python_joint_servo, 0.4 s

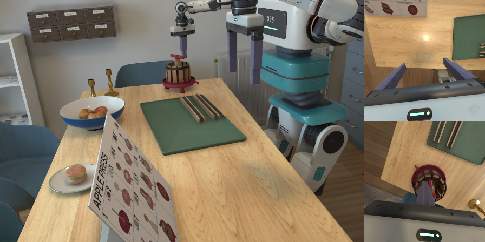R joints 58 103 -62 84 -83 87 -115, 294 -653 195, 0 0 -100, 99 14 0, 0. L joints 117 60 -90 101 108 -109 44, 420 320 356, 0 0 -100, 0 -100 0, 128. Torso joints 377. Base. Camera 863 1198 640, -25 -88 -40, -95 30 -6
right.servo_j([1.005, 1.790, -1.080, 1.471, -1.448, 1.520, -2.006])
right.gripper.move(0.000)
left.servo_j([2.035, 1.049, -1.577, 1.758, 1.885, -1.911, 0.765])
left.gripper.move(0.128)
torso.move(0.377)
base.move(0.000, 0.000, 0.000)

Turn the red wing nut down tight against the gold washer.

right.servo_j([1.038, 1.786, -1.074, 1.470, -1.461, 1.556, -2.003])
